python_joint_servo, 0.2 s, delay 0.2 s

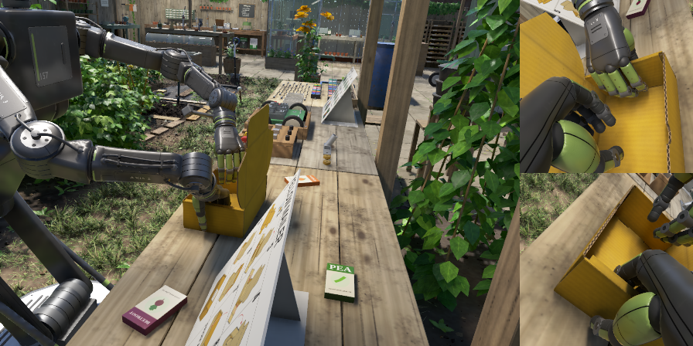R joints 53 27 -51 53 94 -73 -79, 556 -158 27, 1 9 -100, 5 99 9, 16, tips 15 31 125, 21 62 125, 4 62 125, -13 63 121, -28 65 109. L joints 76 17 -93 65 104 -39 -33, 572 -34 99, 3 -10 -99, -34 94 -10, 24, tips 14 -28 124, 21 -67 126, 4 -66 125, -13 -67 122, -27 -69 109. Torso joints 443. Base. Camera 763 -1017 514, -8 93 -37, 99 11 5
right.servo_j([0.917, 0.464, -0.888, 0.922, 1.638, -1.268, -1.387])
right.gripper.move(0.016)
right.move_thumb(0.015, 0.031, 0.125)
right.move_index(0.021, 0.062, 0.125)
right.move_middle(0.004, 0.062, 0.125)
right.move_ring(-0.013, 0.063, 0.121)
right.move_little(-0.028, 0.065, 0.109)
left.servo_j([1.333, 0.298, -1.628, 1.138, 1.807, -0.682, -0.579])
left.gripper.move(0.024)
left.move_thumb(0.014, -0.028, 0.124)
left.move_index(0.021, -0.067, 0.126)
left.move_middle(0.004, -0.066, 0.125)
left.move_ring(-0.013, -0.067, 0.122)
left.move_little(-0.027, -0.069, 0.109)
torso.move(0.443)
base.move(0.000, 0.000, 0.000)

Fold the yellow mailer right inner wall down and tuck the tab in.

right.servo_j([0.915, 0.465, -0.888, 0.925, 1.637, -1.268, -1.386])
right.move_thumb(0.015, 0.032, 0.125)
right.move_index(0.021, 0.063, 0.125)
right.move_middle(0.004, 0.063, 0.125)
right.move_ring(-0.013, 0.064, 0.122)
left.servo_j([1.230, 0.152, -1.540, 0.819, 1.933, -0.824, -0.977])
left.move_thumb(0.015, -0.027, 0.124)
left.move_index(0.021, -0.067, 0.125)
left.move_middle(0.004, -0.067, 0.125)
